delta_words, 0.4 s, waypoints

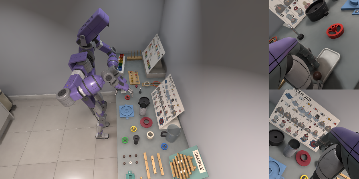R -46 877 795, 0 100 0, 100 0 9, 96, tips 15 -12 123, 21 106 124, 4 106 125, -13 107 122. L -79 1186 1170, 0 100 0, -94 0 34, 29, tips 15 -25 124, 24 -69 126, 7 -69 126, -10 -41 66. Base. Camera 2070, 3 72 69, 100 -4 0

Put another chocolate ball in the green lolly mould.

R right 0 L right 0 close 12t500496500i499507499m500506499r500500500 B500500500
